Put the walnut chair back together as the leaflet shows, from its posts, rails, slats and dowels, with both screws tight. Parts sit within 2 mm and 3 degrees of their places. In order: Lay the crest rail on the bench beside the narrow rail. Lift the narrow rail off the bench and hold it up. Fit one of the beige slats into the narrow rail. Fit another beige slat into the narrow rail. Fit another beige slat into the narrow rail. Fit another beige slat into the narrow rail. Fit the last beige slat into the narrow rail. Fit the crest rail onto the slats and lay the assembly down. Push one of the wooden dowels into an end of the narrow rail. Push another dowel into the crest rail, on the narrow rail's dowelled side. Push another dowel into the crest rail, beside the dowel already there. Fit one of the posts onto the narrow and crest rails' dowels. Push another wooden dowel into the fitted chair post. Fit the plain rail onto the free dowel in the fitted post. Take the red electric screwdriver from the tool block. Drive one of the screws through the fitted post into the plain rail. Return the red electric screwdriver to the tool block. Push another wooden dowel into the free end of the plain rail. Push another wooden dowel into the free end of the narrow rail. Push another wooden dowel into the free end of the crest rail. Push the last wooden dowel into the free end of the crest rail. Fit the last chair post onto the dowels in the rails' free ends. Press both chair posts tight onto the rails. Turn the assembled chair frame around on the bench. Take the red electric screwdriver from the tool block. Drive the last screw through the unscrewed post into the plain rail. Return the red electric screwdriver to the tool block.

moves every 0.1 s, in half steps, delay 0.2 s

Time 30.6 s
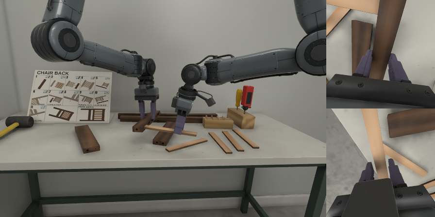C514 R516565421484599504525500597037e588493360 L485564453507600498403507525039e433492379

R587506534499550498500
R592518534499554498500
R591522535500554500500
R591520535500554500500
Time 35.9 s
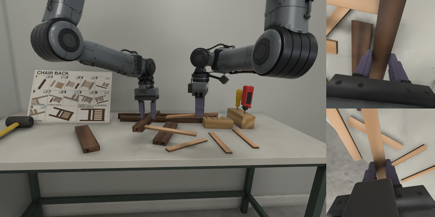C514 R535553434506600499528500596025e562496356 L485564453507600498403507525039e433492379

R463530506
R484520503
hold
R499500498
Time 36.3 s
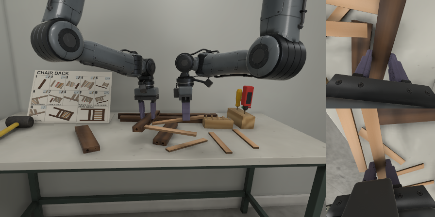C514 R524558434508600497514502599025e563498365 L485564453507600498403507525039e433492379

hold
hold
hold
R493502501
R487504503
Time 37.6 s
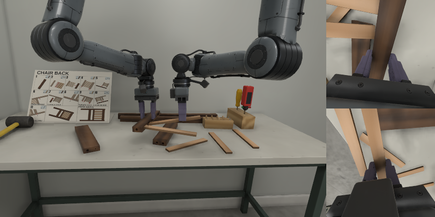C514 R521559435508600497514502599025e563498368 L485564453507600498403507525039e433492379

R498504501504504507500
R498508501503504510500
R497510497503506510500
R493512492503510510500
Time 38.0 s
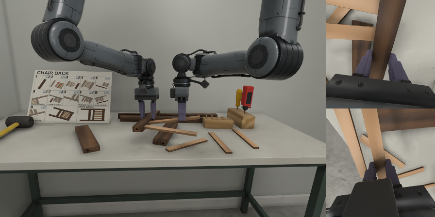C514 R521559435505600498516501599025e564498368 L485564453507600498403507525039e433492379

R492516491505510512500
R492518491505508512500
R495518491505506512500
R495514494502506511500
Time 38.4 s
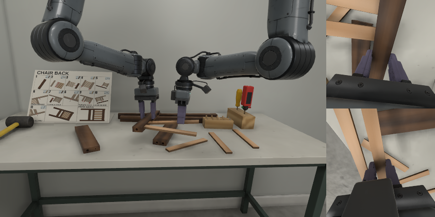C514 R519562434497600500521500598025e572498368 L485564453507600498403507525039e433492379

R496508495
hold
hold
L503498500499500498500
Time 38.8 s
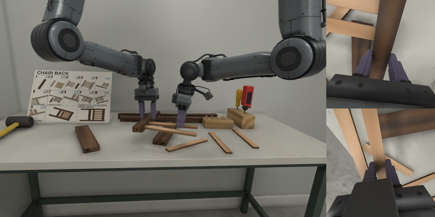C514 R518565432490599503525500597025e579497368 L485564453507600498403507525039e433492379

hold
hold
R500506500501500502500
R500510500502500506500
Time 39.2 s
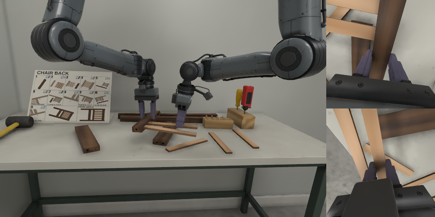C514 R518565432490599503525500597025e579497368 L485564453507600498403507525039e433492379

R503512500502498509500
R500510500501498507512
R500506500
hold
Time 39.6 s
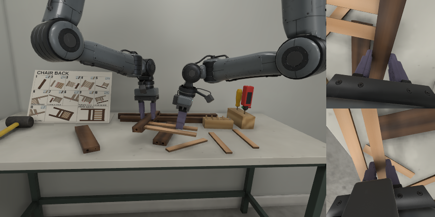C514 R518566432485599504525500597025e584496369 L485565453507600498403507525039e433492379

hold
hold
L500498500
hold
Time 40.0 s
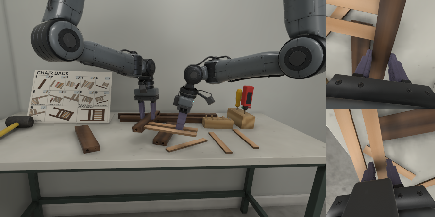C514 R518567432483599504525500597036e585496369 L485564453507600498403507525039e433492379

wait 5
R500496500
R500472500500502500500
R507450502500508500500
R539458506499532498500
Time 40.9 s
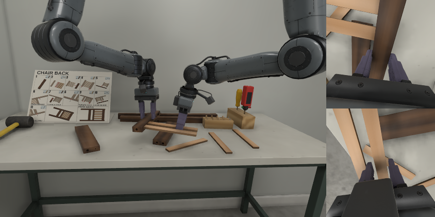C514 R519567432484599504524500597037e584496369 L485564453507600498403507525039e433492379

R576478509497556497500
R594496511496568495500
R597508512496572495513
R594520514499572498500
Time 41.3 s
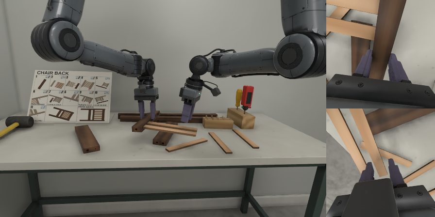C514 R527559434486599507546501589037e577495358 L485564453507600498403507525039e433492379

R595534513500572497500
R595546513500570497500
R590552512502566499500
R572546510503554500500
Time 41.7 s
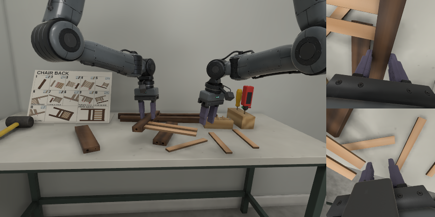C514 R548563436493599510586501551037e583492351 L485564453507600498403507525039e433492379

R553532507503538497500
R527516503502520499500
R507506502
hold
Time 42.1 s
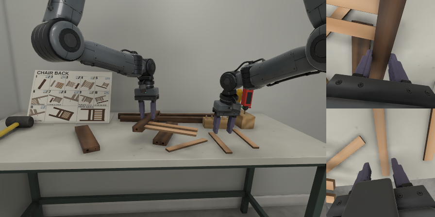C514 R564573438498599513599500513050e588490350 L485564453507600498403507525039e433492379

R500500500
R500502500500500500500
R500520500
R498538501
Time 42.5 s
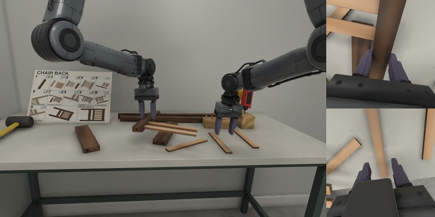C514 R565573438499599514600500510050e588490349 L485564453507600498403507525039e433492379

R501544502
R500542500
R499538498
R500532500
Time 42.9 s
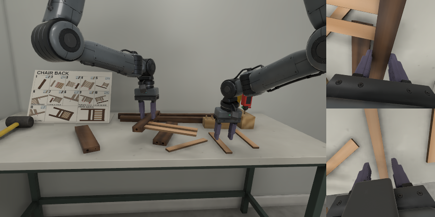C514 R565580439499599514600500510050e589491352 L485564453507600498403507525039e433492379

R500518500
hold
hold
R500500500500500500460
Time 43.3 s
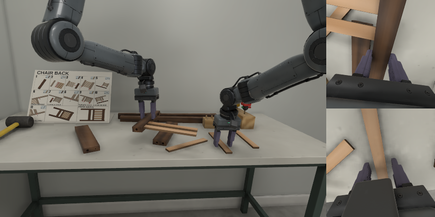C514 R565587438499599514600500510050e590491355 L485564453507600498403507525039e433492379

R500500500500500500460
R500500500500500500460
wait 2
R500500500500500500463
hold
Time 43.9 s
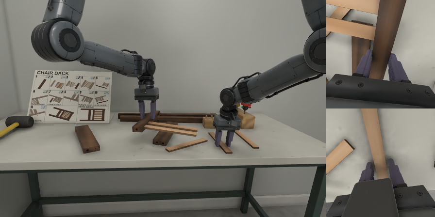C514 R565587438499599514600500510030e590491355 L485564453507600498403507525039e433492379

hold
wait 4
Re486504493
R498500501e462508483
Re442508479
